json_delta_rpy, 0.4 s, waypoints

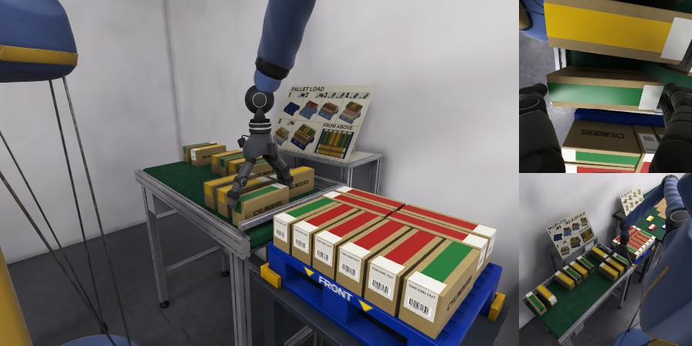R 351 -569 74, -1 0 -100, 92 -39 -1, 152, tips 0 -107 167, 15 106 168, -15 106 168. Base. Camera -343 -879 372, 87 39 -30, 41 -91 -2

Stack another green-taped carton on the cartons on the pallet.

{"arm": {"position": {"x": 0.2, "y": 0.8, "z": -4.5}, "rotation": {"roll": 0.0, "pitch": -0.3, "yaw": 0.0}, "thumb": {"thumb_x": 0.0, "thumb_y": 4.5, "thumb_z": 3.0}, "index": {"index_x": 0.0, "index_y": -3.5, "index_z": 2.5}, "middle": {"middle_x": 0.0, "middle_y": -3.9, "middle_z": 2.4}}, "base": {"forward": -0.1, "left": 0.0, "turn_left": 0.0}}
